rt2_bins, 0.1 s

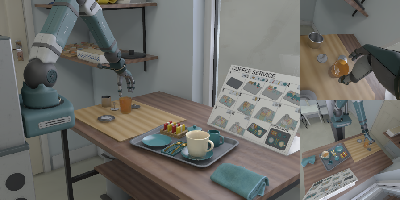R 549 263 120, -1 -1 -100, 89 45 -1, 72, tips 15 4 124, 21 90 126, 4 90 125. Base. Camera -287 -1201 586, 53 79 -29, 83 -56 -2

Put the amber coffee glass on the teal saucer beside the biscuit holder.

0 128 129 126 128 128 128 64 128 128 128 128 128 128 128 128 128 128 128 128
